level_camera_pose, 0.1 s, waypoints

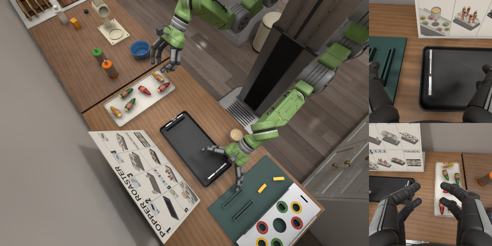R -111 557 475, -48 74 -46, -69 0 72, 40, tips 18 -27 146, 18 28 147, -18 28 147, -18 -28 146. L 121 759 93, -55 72 -43, -63 -1 78, 126, tips 19 101 128, 18 -100 130, -18 -101 130, -18 102 129. Base. Camera 1674, -3 93 37, 100 3 0
R472639369452574454431500572040t500500500i500500500m500500500r500500500 L530690273445572457437499578126t500500500i500500500m500500500r500500500 B500500500

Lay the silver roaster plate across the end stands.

R472639369452574453431501572040 L530686273445571456437500578126t500501499i500498498m500498498r500500499
